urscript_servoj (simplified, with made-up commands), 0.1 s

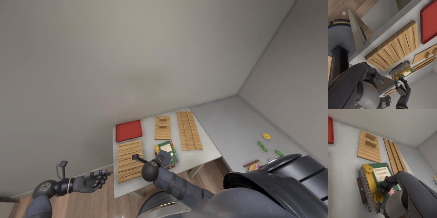R joints -7 4 -48 109 -40 -102 88, 333 -77 75, 0 0 -100, 67 -74 0, 19, tips 13 30 123, 24 65 125, 6 64 124, -10 43 56, -22 42 51. L joints -13 26 8 94 90 -92 83, 344 201 152, 0 -99 17, 0 17 99, 19, tips 15 -23 124, 15 -71 125, 7 -43 74, -10 -40 66, -21 -39 59. Torso joints 911. Base. Camera 125 -25 772, 64 -21 -74, -31 -95 0
right: servoj([-0.1204, 0.0780, -0.8321, 1.8944, -0.6987, -1.7761, 1.5292])
right: rq_move(204)
right: set_thumb([0.013, 0.030, 0.123])
right: set_index([0.024, 0.065, 0.125])
right: set_middle([0.006, 0.064, 0.124])
right: set_ring([-0.010, 0.043, 0.056])
right: set_little([-0.022, 0.042, 0.051])
left: servoj([-0.2235, 0.4532, 0.1431, 1.6411, 1.5654, -1.6077, 1.4405])
left: rq_move(205)
left: set_thumb([0.015, -0.023, 0.124])
left: set_index([0.015, -0.071, 0.125])
left: set_middle([0.007, -0.043, 0.074])
left: set_ring([-0.010, -0.040, 0.066])
left: set_little([-0.021, -0.039, 0.059])
set_torso([0.911])
set_base([0.000, 0.000, 0.0000])

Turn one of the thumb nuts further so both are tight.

right: servoj([-0.1183, 0.0740, -0.8345, 1.8908, -0.7013, -1.7799, 1.5274])
right: rq_move(189)
right: set_thumb([0.015, 0.027, 0.123])
right: set_index([0.024, 0.068, 0.125])
right: set_middle([0.006, 0.067, 0.124])
right: set_little([-0.021, 0.041, 0.051])
left: servoj([-0.2230, 0.4536, 0.1435, 1.6394, 1.5661, -1.6084, 1.4394])
left: set_little([-0.021, -0.039, 0.060])
set_base([0.000, 0.000, -0.0002])
